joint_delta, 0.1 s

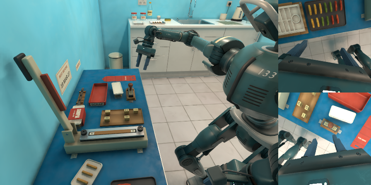R joints 101 97 -88 108 -80 83 -21, 387 -462 942, 30 19 -93, 53 -85 0, 52. L joints 40 62 -22 124 -102 101 15, 415 286 920, 29 -17 -94, -51 -86 0, 110. Torso joints 299. Camera 619 391 1333, -21 -81 -55, -97 24 2

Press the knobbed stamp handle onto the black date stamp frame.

done
